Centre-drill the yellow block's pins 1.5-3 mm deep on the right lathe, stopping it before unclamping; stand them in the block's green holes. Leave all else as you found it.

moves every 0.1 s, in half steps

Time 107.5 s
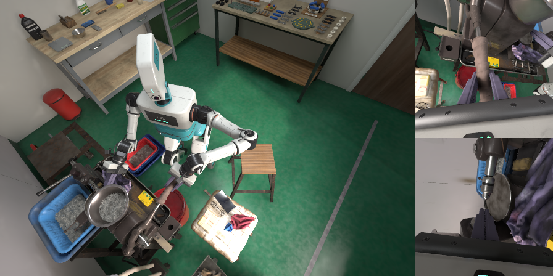C559 R345737312457542420527590533001e348767403 L432738318439577480424450543030e537703367

R498502496508526510500
R495504494505520506500
R494504491504510505500e503486488
R496504492501504503500e496492495
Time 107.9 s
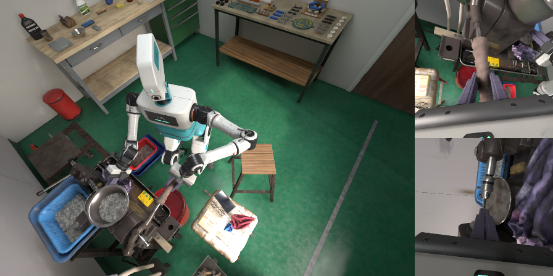C559 R345738310441542432527591533001e352763398 L432738318439577480424450543030e537703367

R499504494
R501500498
R503500499
R503500499499496497500
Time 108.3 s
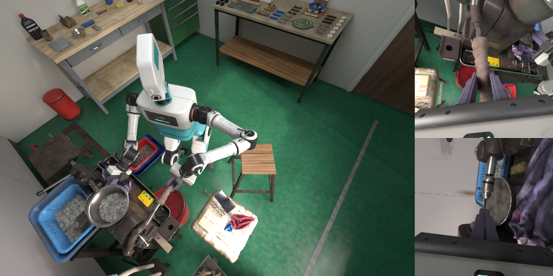C559 R345738310440542432527591533001e352763398 L432738318439577480424450543030e537703367

R503500499498492496500
R501502498496486495500
R499502497495482494500
R501502496496480492500
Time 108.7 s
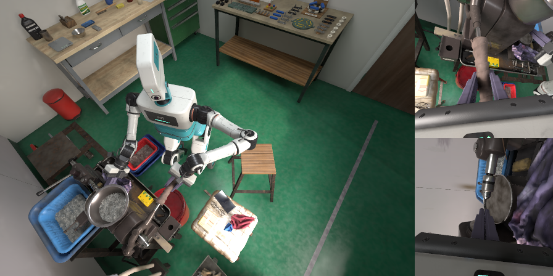C559 R344738309450542425527590533001e350765401 L432738318439577480424450543030e537703367

R501502496495480494500
R501502496495482494500
R501502496495484494500
hold
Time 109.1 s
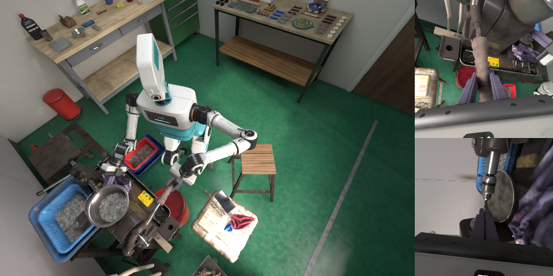C559 R344739309462541417527591533001e346769405 L432738318439577480424450543030e537703367

hold
hold
R502500497498494499500
R501502496498488496500
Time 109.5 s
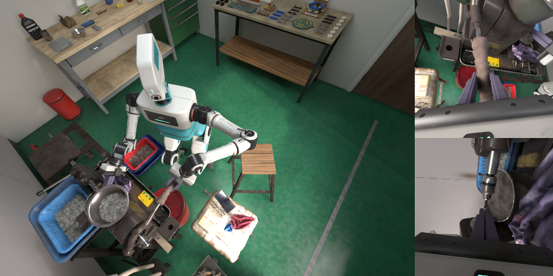C559 R344739308465541416527591533001e345769406 L432738318439577480424450543030e537703367

R503502495498488496500
R505500493498492496500
R507500493e494498501
R507500493
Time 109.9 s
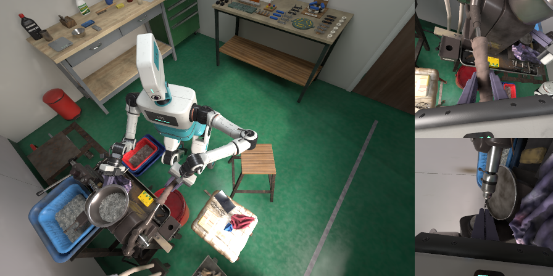C559 R345739307470541414527590533001e344770407 L432738318439577480424450543030e537703367

R507500493
R507500493
R505500496
hold
hold
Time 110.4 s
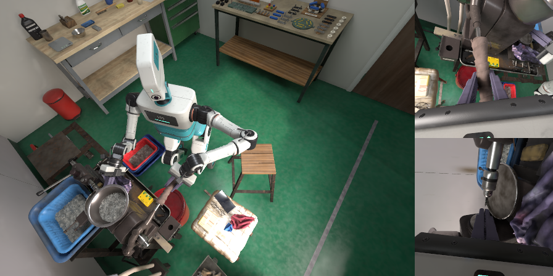C559 R346739306469541414527590533001e344769407 L432738318439577480424450543030e537703367

L508500496502502501500
L518500488502508501500
L535500478500514500500
L545500470500518500500
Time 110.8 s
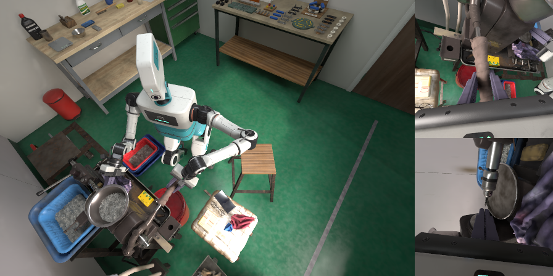C559 R346739306470541414527590533001e344769407 L435738316438577485427450547030e538704368

L547500467500518500500
L544500467500516500500
L537500470500514500500
R504500498500500500512 L530500474498510499520
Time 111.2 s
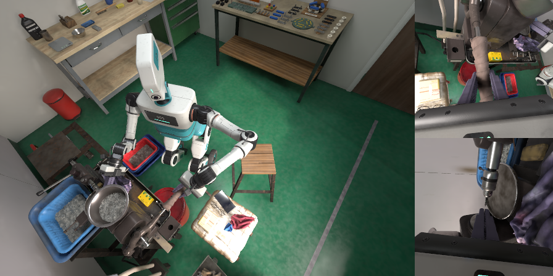C559 R346739306470541414527590533001e344769407 L445738310436576494434449556030e538705367

L516500484
hold
hold
R501502498500498500500 L502500501
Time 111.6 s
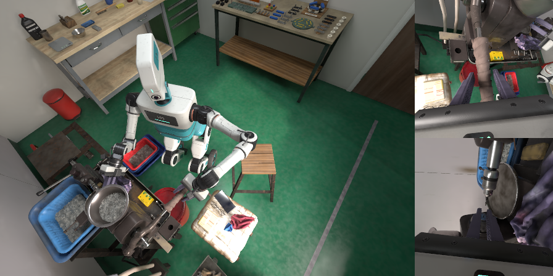C559 R346739306469541414527590533013e345769407 L447738308436577494435450558050e537705366

hold
hold
hold
R504496512500500500516 L510488500503496499520
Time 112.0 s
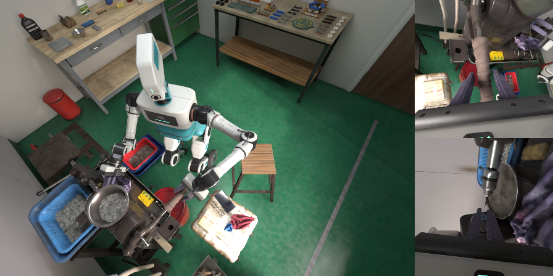C559 R346739306470541414527590533013e344769407 L447738308436577494435450557050e538705367

R506486523500500500532 L522474500504492501500
R499462533 L534456504506486502500
R488440535 L543448498510480500500
R469430532498496503500e473466479 L544460472513476499494
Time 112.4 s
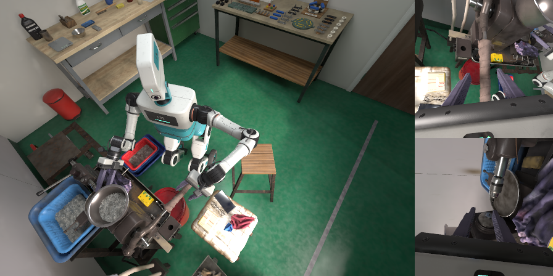C559 R345729314471540413526591533045e344767405 L455728307437577491428447545070e540704369

R451430525498490506500e455466488 L536480444514472500500
R432442519498484511500e445474506 L521504430516470501500
R419456515495480514500e439486526 L510526429514470500500
R410468511494476515500e434492540 L494552438514468500500
